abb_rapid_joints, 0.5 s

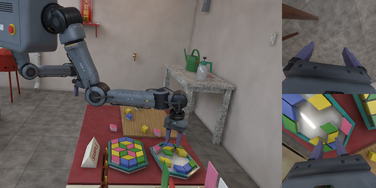R joints 10 20 63 78 2 -99 -78, 260 -714 822, 0 0 -100, -20 98 -1, 40. L joints 13 -3 -14 80 6 -94 9, 497 138 763, 0 0 -100, 0 100 0, 94. Torso joints 461. Base. Camera -658 -1090 1340, 81 51 -30, 56 -82 11
T_ROB_R: MoveAbsJ [9.5,19.6,62.6,78.1,2.2,-99.5,-78.1], vmax, fine, tool0;
T_ROB_R: g_MoveTo 39.5;
T_ROB_L: MoveAbsJ [12.8,-2.9,-14.2,80.4,5.5,-93.6,9.0], vmax, fine, tool0;
T_ROB_L: g_MoveTo 94.0;
Set_torso [460.6];
Set_base [0.0,0.0,0.0];

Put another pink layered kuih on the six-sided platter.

T_ROB_R: MoveAbsJ [9.1,10.9,51.5,88.5,-2.2,-102.3,-78.6], vmax, fine, tool0;
T_ROB_L: MoveAbsJ [12.8,-2.9,-14.1,80.5,5.5,-93.6,8.9], vmax, fine, tool0;
